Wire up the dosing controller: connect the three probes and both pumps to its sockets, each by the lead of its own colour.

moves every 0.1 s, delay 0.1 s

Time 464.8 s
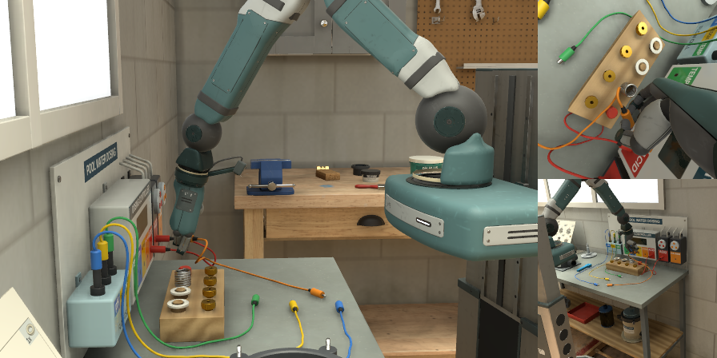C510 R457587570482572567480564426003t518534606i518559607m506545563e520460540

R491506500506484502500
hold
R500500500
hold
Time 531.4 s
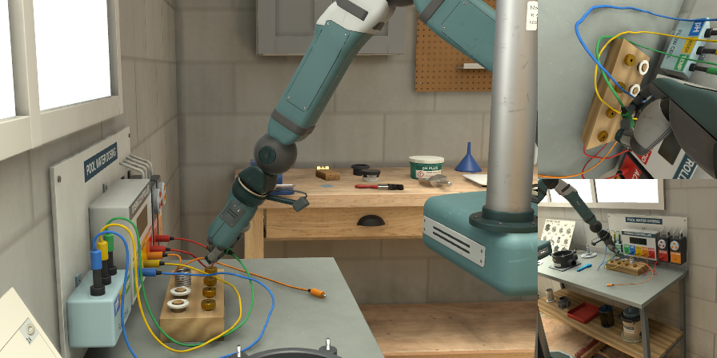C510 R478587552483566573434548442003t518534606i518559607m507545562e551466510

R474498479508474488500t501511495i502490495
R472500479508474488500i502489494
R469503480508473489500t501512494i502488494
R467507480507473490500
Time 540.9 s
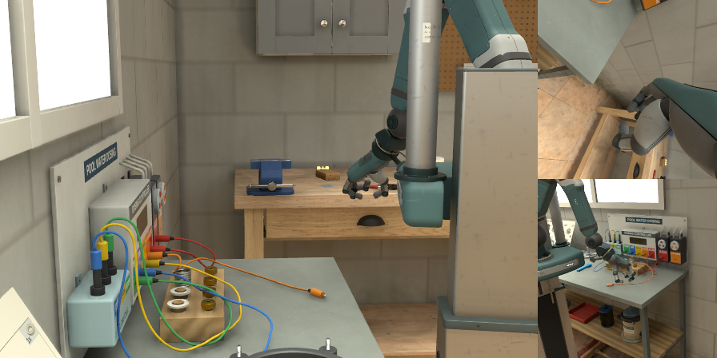C510 R564580647527585545406513532014t517527606i517568607m506544574e593446592

R501500500 B569497455
B566497454
B562497457
B557497462
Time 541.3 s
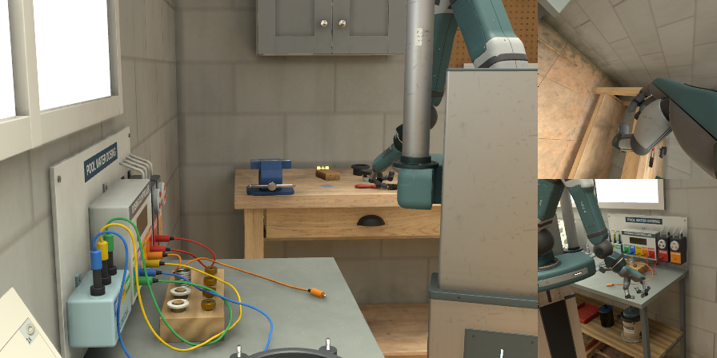C510 R586580681533585541411513545014t517527606i517568607m506544574e607446623

B551498466
B545498471
B537499476
B530499480
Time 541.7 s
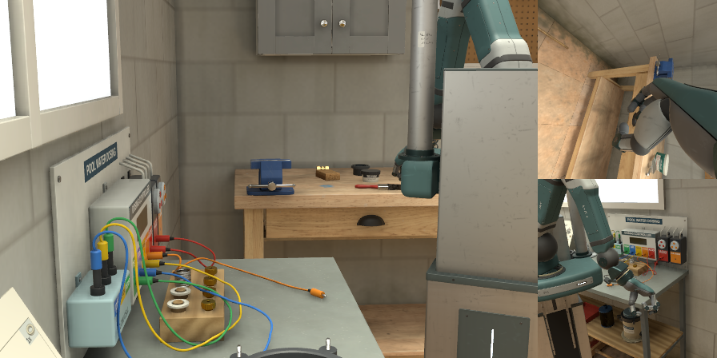C510 R603580702537585538416513553014t517527606i517568607m506544574e620446644

R499500499 B522499486
B514499491
hold
B501499501
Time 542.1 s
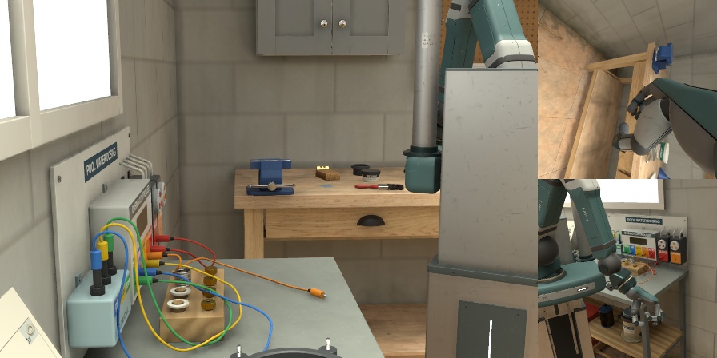C510 R615580715539585535419513557014t517527606i517568607m506544574e627447654

B499499506
B500499513
B500499520
B500499527
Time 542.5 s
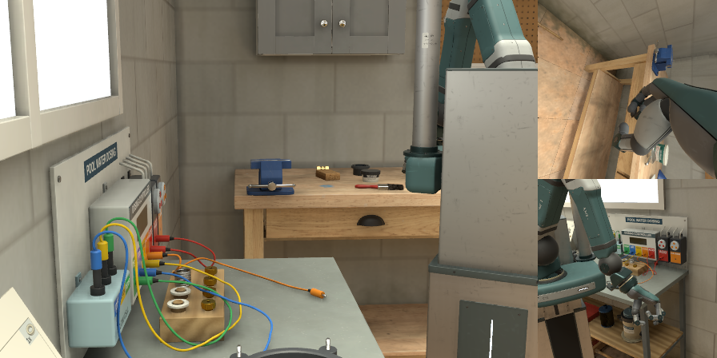C510 R612580714538585536418513556014t517527606i517568607m506544574e626447654

R499499499 B500499534
B500499540
B500499546
B500499551
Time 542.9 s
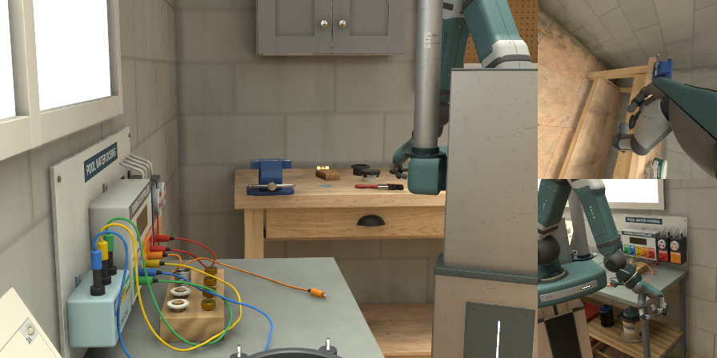C510 R602580712535585540413513548014t517527606i517568607m506544574e621446653

B501499556
B501499561
B500499565
R499500500500500500500 B500499570
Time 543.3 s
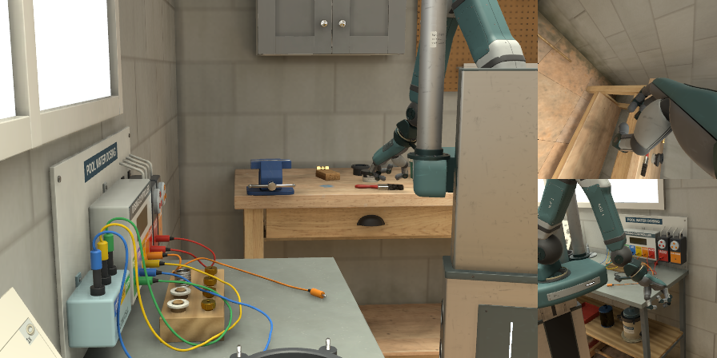C510 R585580706528585545407513533014t517527606i517568607m506544574e613446651

R499500499 B500499573
B501499577
B501499580
B501499582
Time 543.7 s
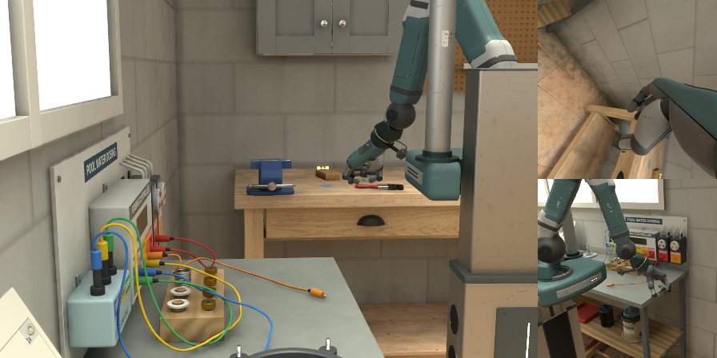C510 R566580695519585549402513515014t517527606i517568607m506544574e603447646

B501499584
B501499586
B501499588
B501499589
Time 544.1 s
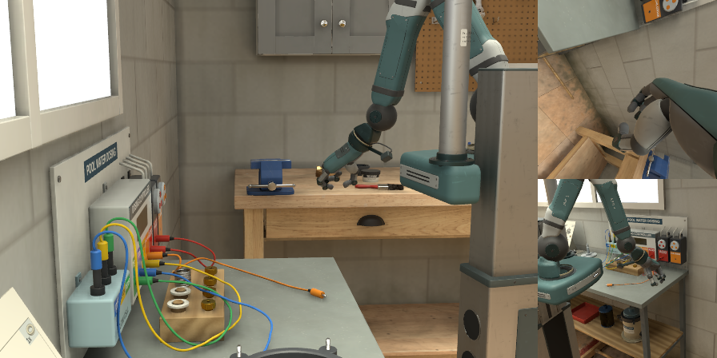C510 R544580674505585552402513488014t517527606i517568607m506544574e594447638

B501499589
B501499588
B501499587
B501499588
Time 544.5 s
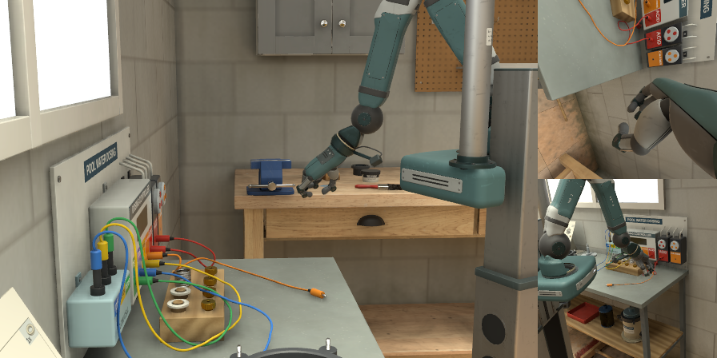C510 R528580649492585552408513463014t517527606i517568607m506544574e586447627

B501499587
B501499584
B501499581
B501499578
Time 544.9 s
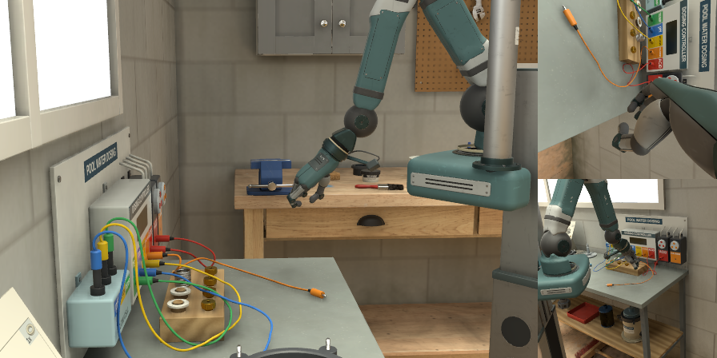C510 R520580622479585548420513441014t517527606i517568607m506544574e581447615

B501498575
B501498572
B501498567
B502498562
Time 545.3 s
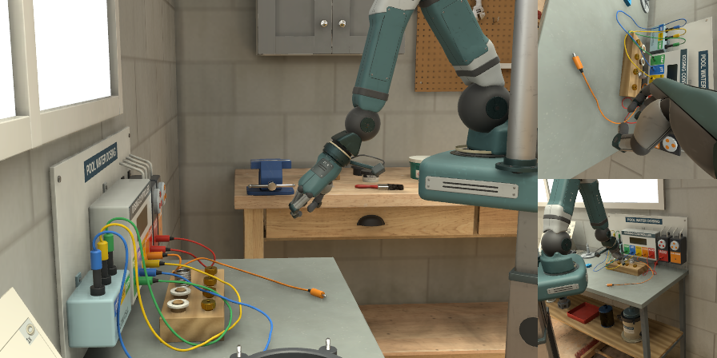C510 R518580597469585542435513425014t517527606i517568607m506544574e580447603

B502498558
B501498554
B501498549
B501498540
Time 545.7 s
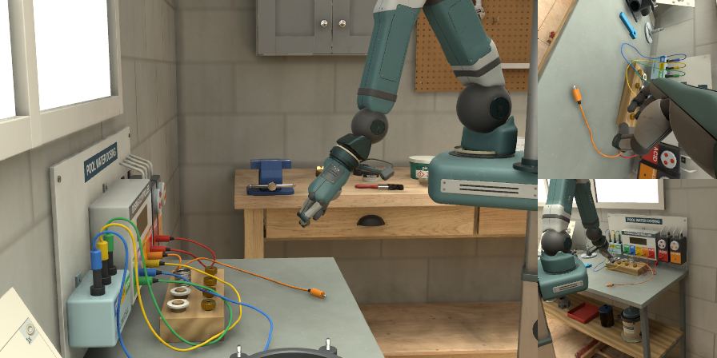C510 R521580578462585536449513415014t517527606i517568607m506544574e580447594

R500500501 B502498535
B502498530
B502498525
B501498518
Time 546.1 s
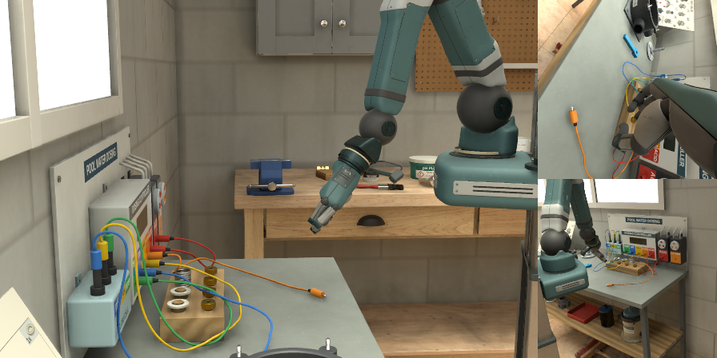C510 R524580566458585532458513410014t517527606i517568607m506544574e581447589

R500500501 B501498511
B501498505
hold
hold
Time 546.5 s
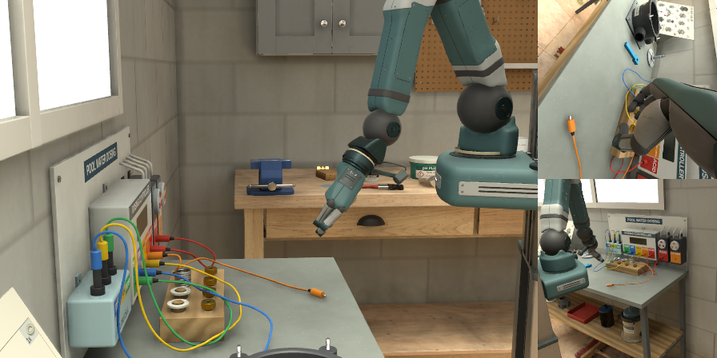C510 R525580562457585531461513409014t517527606i517568607m506544574e582447587

hold
R499509503499503499500 B500500500
R497518506497506498500
R496524508495510498500
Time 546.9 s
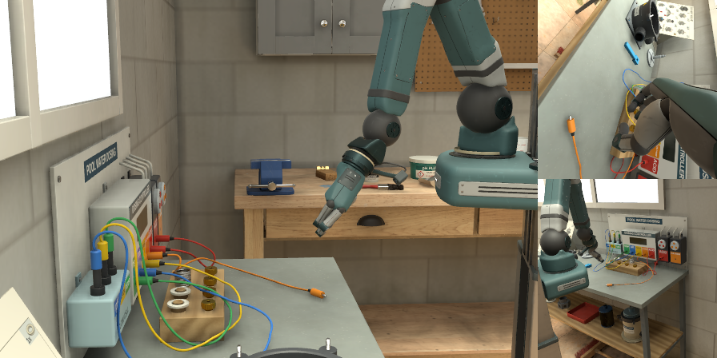C510 R526581563458585531460513409014t517527606i517568607m506544574e581447587

R496525509493512497500
R496525509492513496500
R496524509492514496500
R496524508492513497500
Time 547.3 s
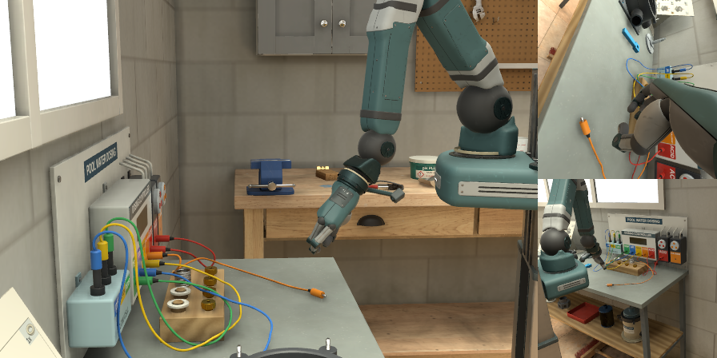C510 R524592566467590529446507416014t517527606i517568607m506544574e570454584

R497524509493513497500
R497523509493512497500
R497521508494510498500
R497518506496507499500
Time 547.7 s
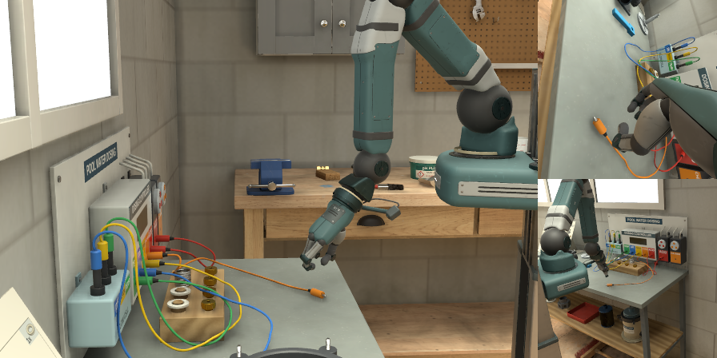C510 R523602569476594525432502427014t517527606i517568607m506544574e560463583

R498514505498504499500
R499508503
R500503502500501500500
hold
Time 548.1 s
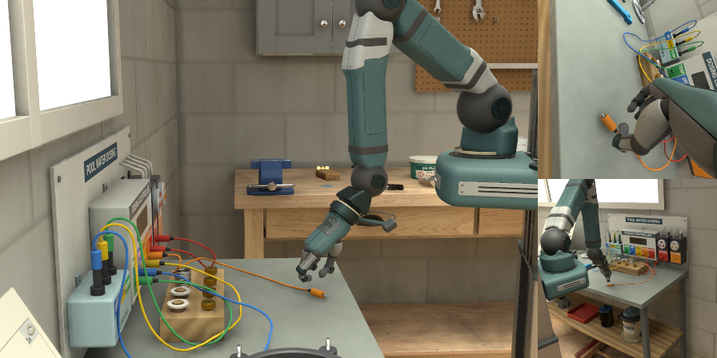C510 R522608571480595523426500432014t517527606i517568607m506544574e554469582

hold
R501508503499501500500
R501517505499503499500
R501520505
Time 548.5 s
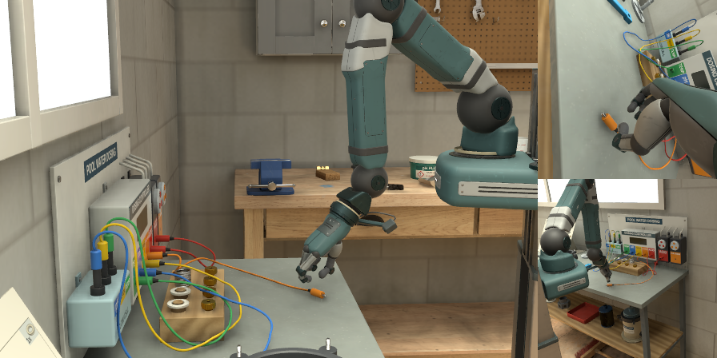C510 R522609571480595522426500433014t517527606i517568607m506544574e553470582

R500517503
R500513502500501500500
R500509501
hold
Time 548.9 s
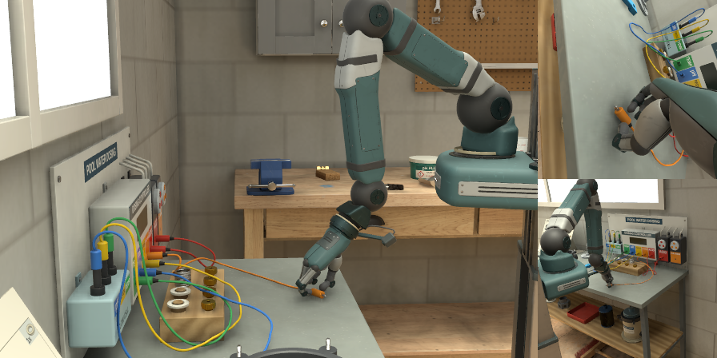C510 R523617573481596522424500435014t517527606i517568607m506544574e548477582

hold
Rt500505500i500496501
hold
Ri500495500
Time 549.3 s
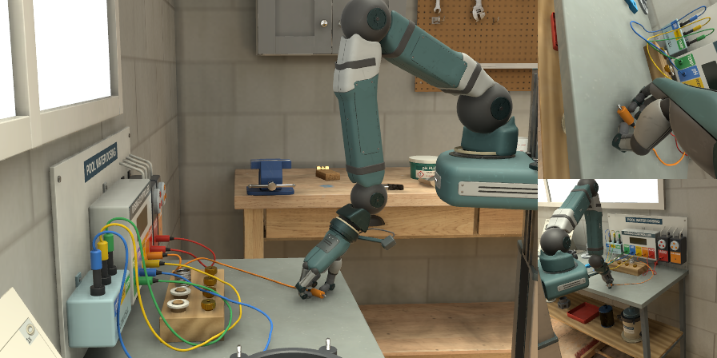C510 R523618573481596522424500435013t517527606i517567607m506544574e548478581

Ri500495500
Ri500495500
Rt500501500i500495500
Rt500502500i500495500
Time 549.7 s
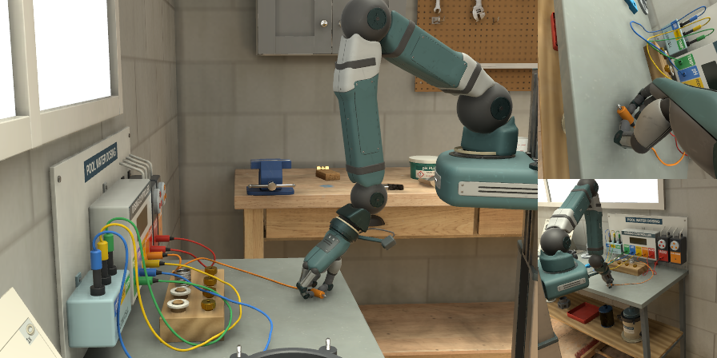C510 R523618573481596522424500435005t517532606i518561608m506544574e548478581

Rt500500499i500498499
Rt501505497i501495497m500500498
Rt502510494i502491494m500500497
Rm500500497
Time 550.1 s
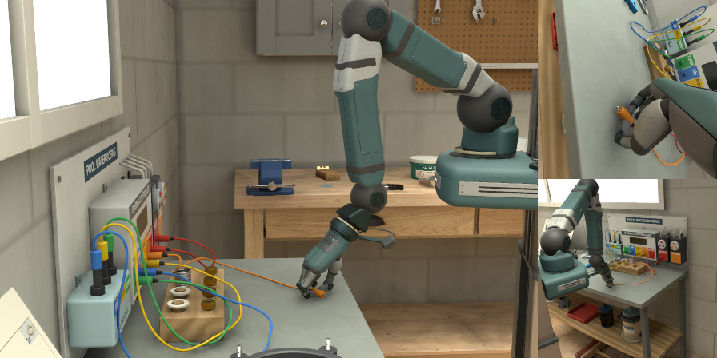C510 R523618573482596522424500435004t517532606i518559607m506544573e548478581

R500500500497504498500t500506498i501494498m500500497
R500500500494509496500t500504499i501495498m500500497
R499500501492512495500m500500497
R499500501491514494500m500500497
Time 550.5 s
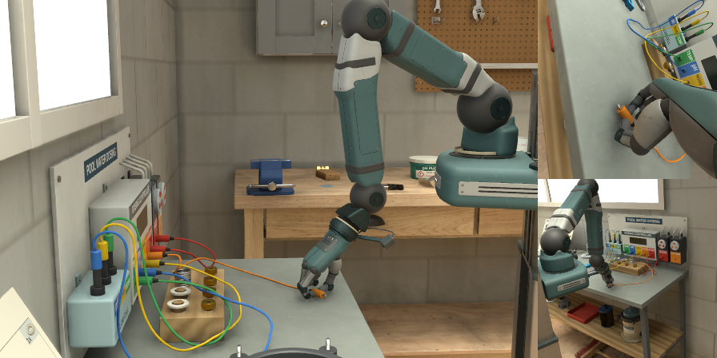C510 R523618573485597519420500440002t518534605i518559607m506544569e548478582

R500500501490515494500m500500497
R500501501490516495500
R500501501490516496500m500500497
R501501501490516496500
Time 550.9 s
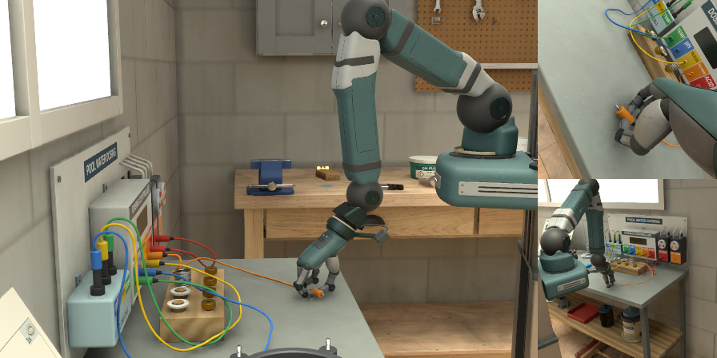C510 R523618573496600508409500458002t518534606i519559607m506544566e548477583

R501501501490515497500t501505497i501493497m500501498
R501501501490515497500t501507497i501492497
R501501501489516498500t501508497i501491496m500501499
R501501501489516498500t501509496i502490495
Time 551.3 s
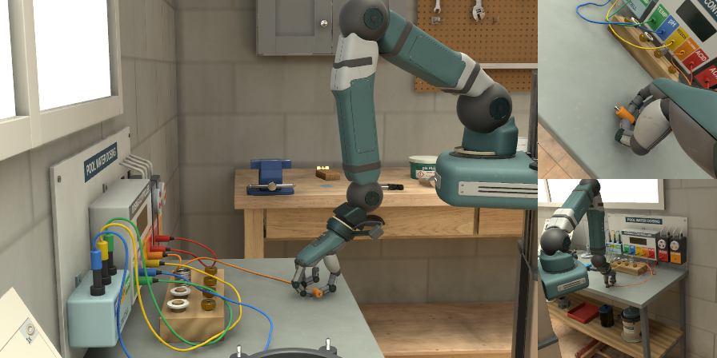C510 R523618572501600493402500480002t518534605i519558607m506544563e547478584

R501501501489515499500t501510495i502489494
R501501501488515500500t501511495
R501502501488515501500t502511495i502489494
R501502501488515501500
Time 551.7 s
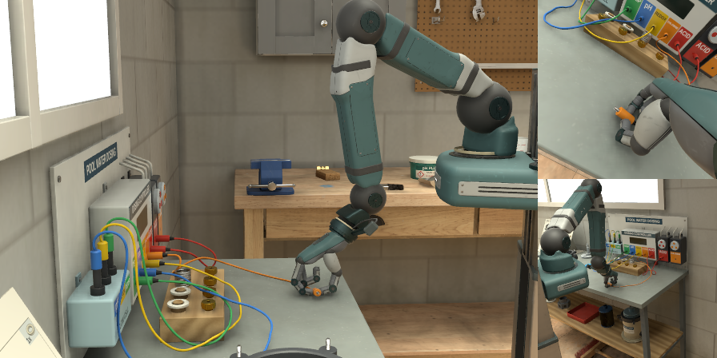C510 R523618572499597476400500502002t517534605i518558607m506545563e545480585

R501502501487514502500
R501501500487514503500
R501501500486513504500
R501502500486513504500
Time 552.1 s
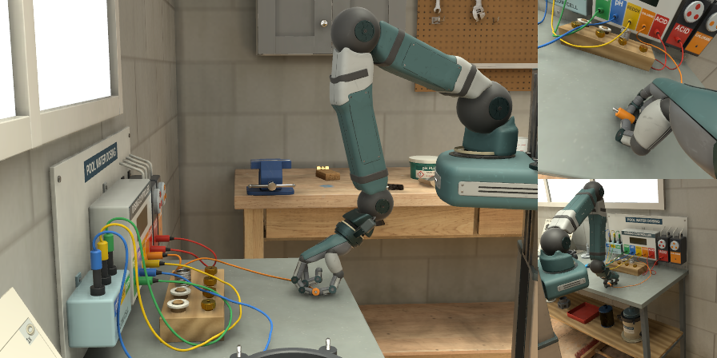C510 R523618572491591460403500523002t517534605i518558607m506545563e543484585

R501502500486512505500
R501501501486511506500t502509495i502490495
R501501501487509506500t502510495
R500502500489507505500t502511495i502489495
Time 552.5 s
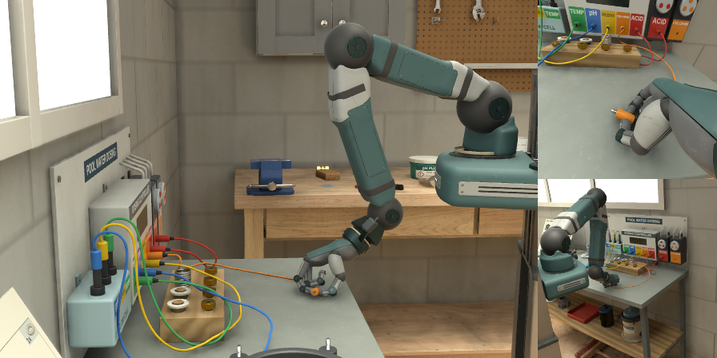C510 R523618571477580445408500539002t517534605i518558607m506545563e539492585

R500501500493504503500i502489494
Rt501508496i501491496
Rt500503499i500497499
Rt500499500i500501500
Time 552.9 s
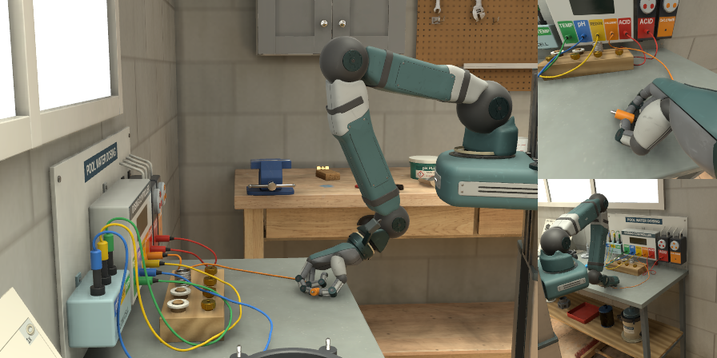C510 R523618571469573439411500546002t518534606i518558607m506545563e538498584

Rt500497500i500503500
R500501500t500496500i500503499
hold
Rt500499500
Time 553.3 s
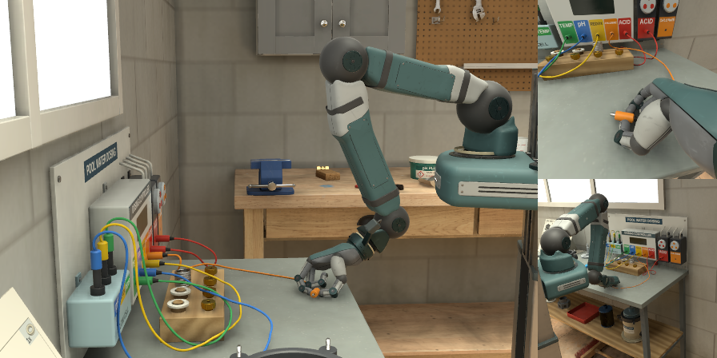C510 R523618571469573439411500545007t518531606i518561607m506545563e538498584

hold
Rt500504501i500496501m500499512
hold
Rt500504501i500496501
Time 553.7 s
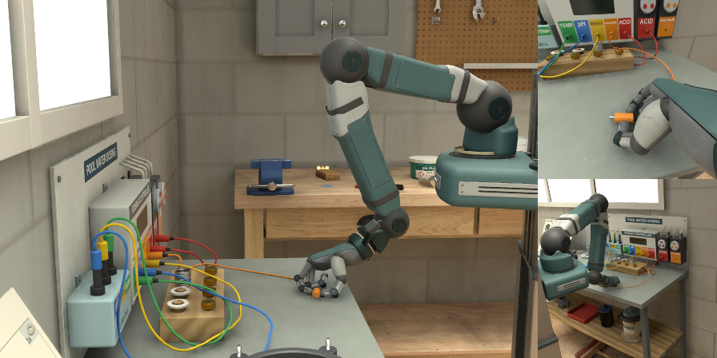C510 R523618571469573439411500545007t518531606i518561607m506544565e538498584

Rt500503498i500497498m500500502
Rt501508495i502492495m500500498
Rt501512493i502489492m500500497
Rt501509495i502491495m500500497
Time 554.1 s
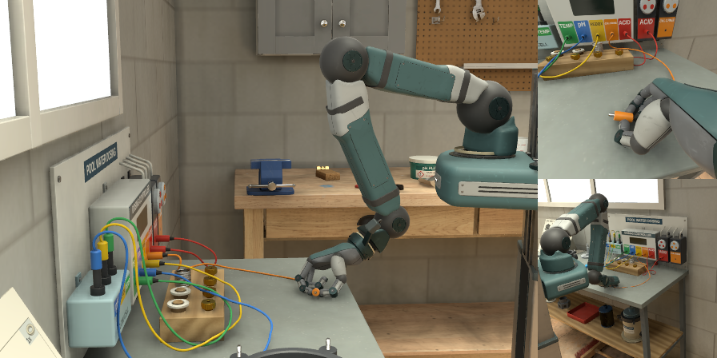C510 R523618571469573439411500545004t518533606i518560608m506543572e538498584

Rt501508496i502492497m500500497
Ri501493498m500500497
Rm500500497
Rt500505498i500495498m500500497
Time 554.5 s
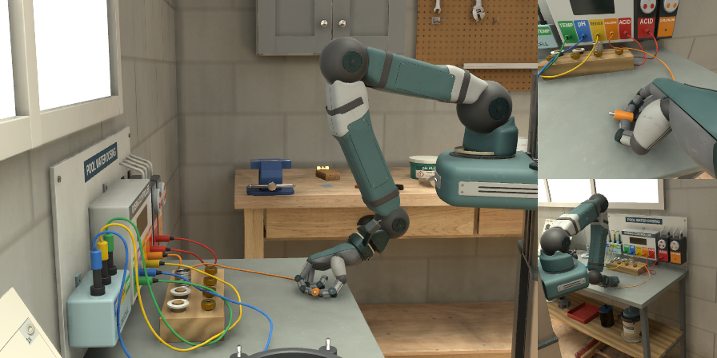C510 R523618571469573439411500545002t518534606i519559607m506543568e538498584

R500499500m500500497
R500494500
R500487501m500501498
R498477502499501499500
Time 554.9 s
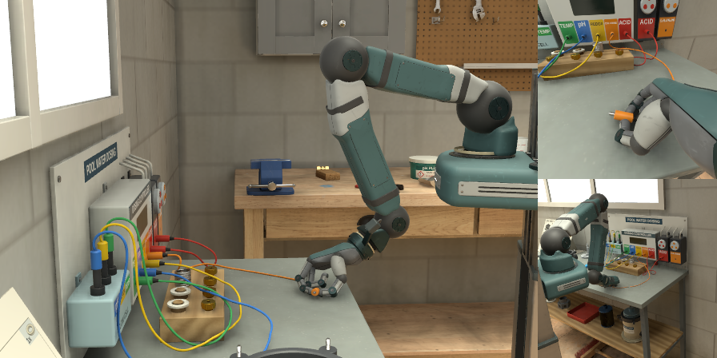C510 R523617571469573439411500545003t518534606i518559607m506543564e538497584

R495469504498503498500
R486462510497507495500
R476461517495511492500
R467467524494514491500t501506497m500501500
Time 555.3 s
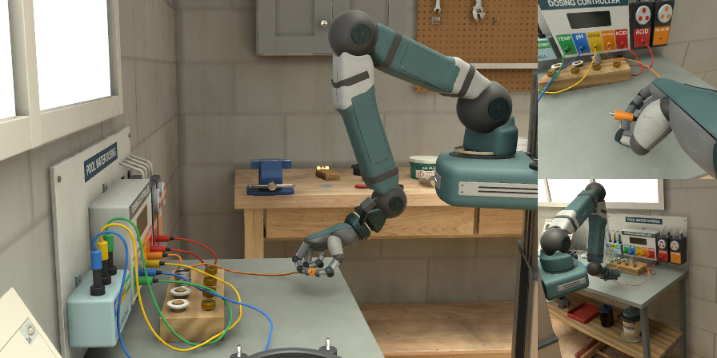C510 R520605573469573439413504550003t518534606i518559607m506544563e544482588

R463476527494515491500t501505497
R461483529494515490500t501506497
R461488529494515490500t500507496i501494497
R461491530494516490500t500509496i501492497
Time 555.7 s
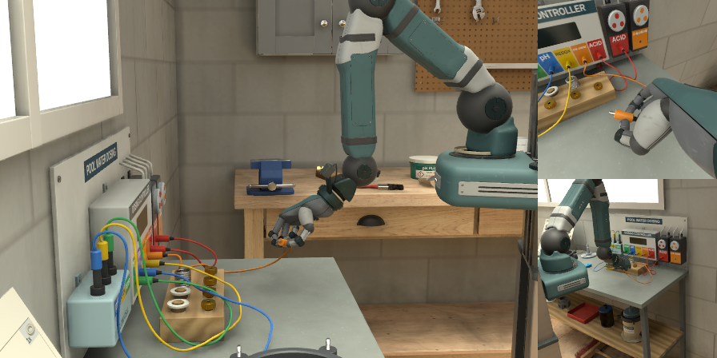C510 R505594583466572440427520566004t518534606i518559607m506545563e554465598

R461492531493516491500t501510495i502491496
R461493531493516491500t501511495i502490495
R460494532494515490500t501512494i502489494
R459495532494515490500
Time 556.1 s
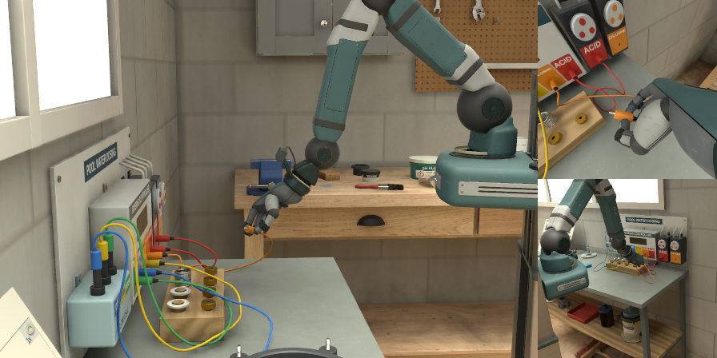C510 R489590594462571441448537577003t518534606i519558607m506545563e556462605

R458496533494515491500t501513493i502488494
R457497534494516491500
R456499534494515491500
R455501534494514492500
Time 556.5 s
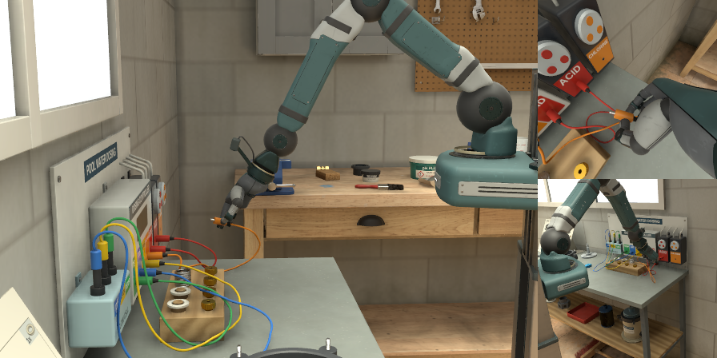C510 R471589607459571443472550582003t518534606i518558607m506545563e553466610

R456504533495513493500
R461507529496511495500
R467509525497508497500
R476509518499505499500
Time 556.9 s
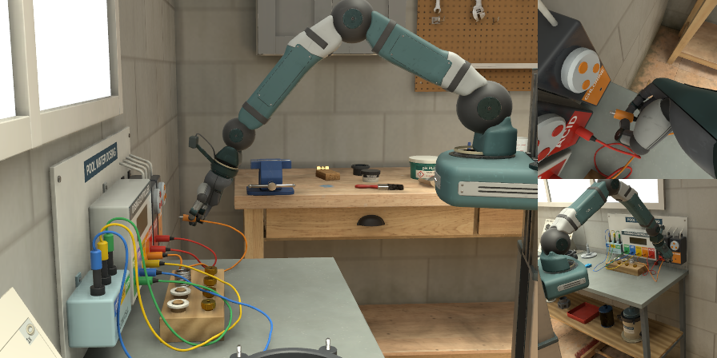C510 R452590620456571445493558581003t518534606i518558607m506545563e545477615

R484508512
R493504506
R498501502500500500500t501509496i502492496
Rt500506498i501495498m500500499
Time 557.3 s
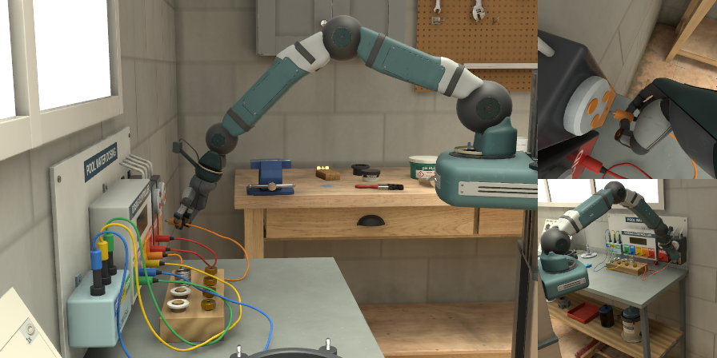C510 R445594625455571447497559581003t518534606i518558607m506545563e541485618

hold
hold
Rt500506497
hold
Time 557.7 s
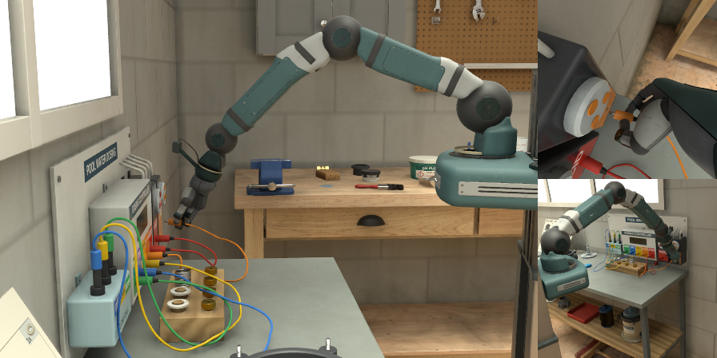C510 R445593625455571447498559581003t518534607i518559608m506545562e541485618

R500500500
R500501500499502499500
R500502500498504497500
R499503499497506495500
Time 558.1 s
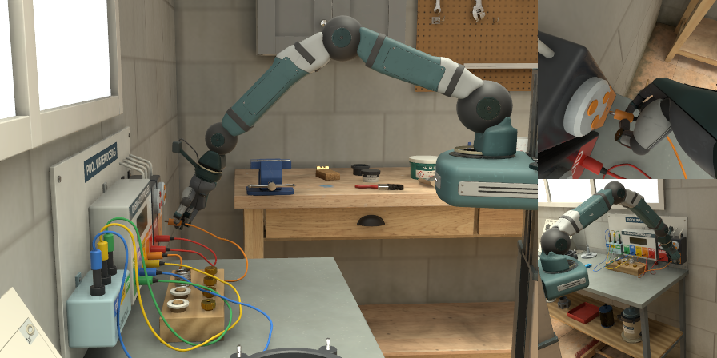C510 R445594625455571447499559581003t518534606i518559608m506545562e541485618

R499504499496507494500
R499504499496508493500
R499503499496508493500
R499504499498506495500
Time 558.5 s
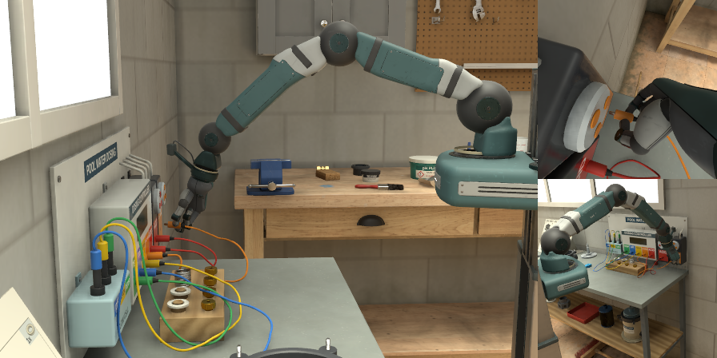C510 R444595625455572448512563577003t518534606i518559608m506545562e539489618

R498504500
R497503500
R497502500500500500500
R497501500
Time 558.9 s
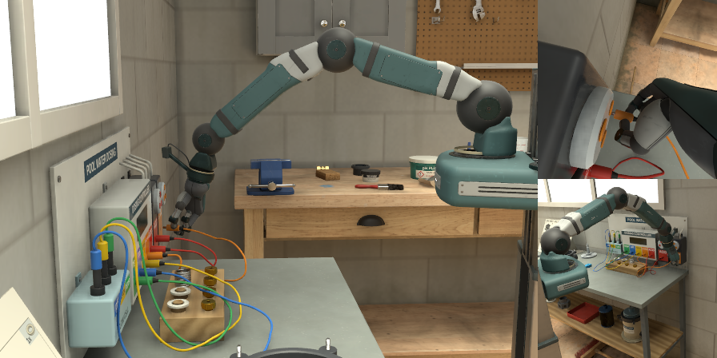C510 R444597625456573448518564575003t518534606i518559608m506545562e538492617

R496501500
R496500500500501500500
R495500500499502499500
R496499500499502498500
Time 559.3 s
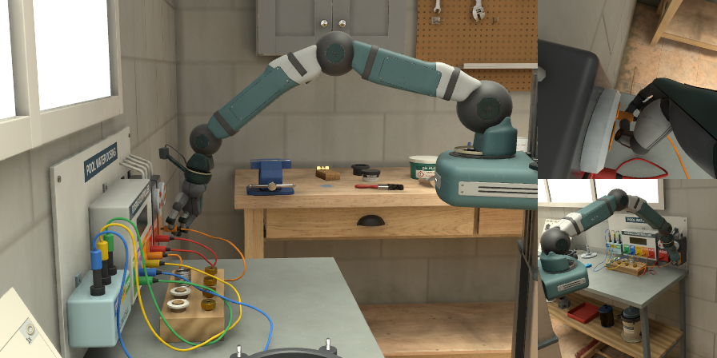C510 R442597624456573448519564574003t518534606i518559608m506545562e537493617

Rt501507497i501493497m500500501
Rt502508496i501492496
Rt502510495i502491495
Rt502511495i502489495
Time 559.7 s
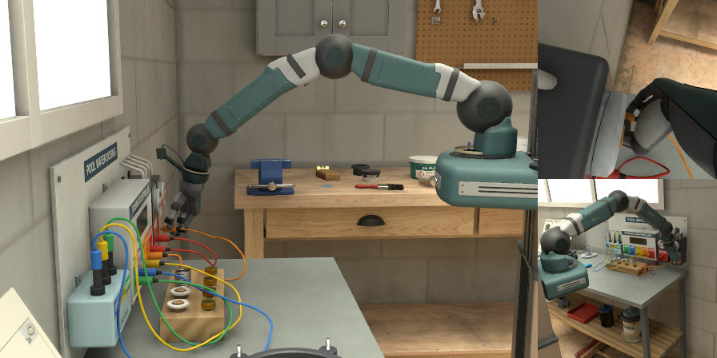C510 R441597624456574449521564574003t517534606i518559608m506545563e537495617

R498499501500501500500t504518489i504483489m500499501
R495499501499502499500t505527481i506476481
R494498501499503498500t505528480i506475480
R493499502499503498500t506528480i506476482m500500499
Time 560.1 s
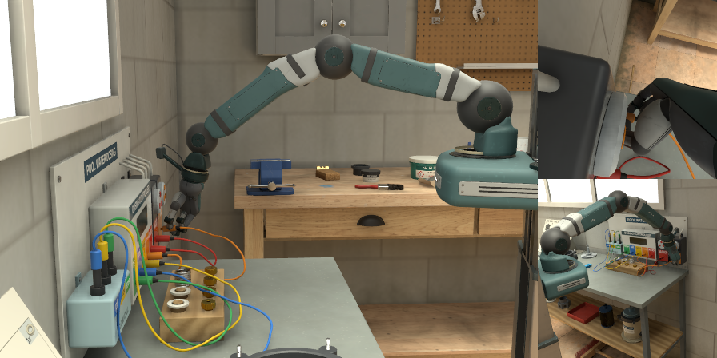C510 R441597624456574449523564573002t516535606i519557607m506545564e536496617

R492498501499503498500m500501499
R492498501499503498500
R491498500499503499500
R490498500499502499500
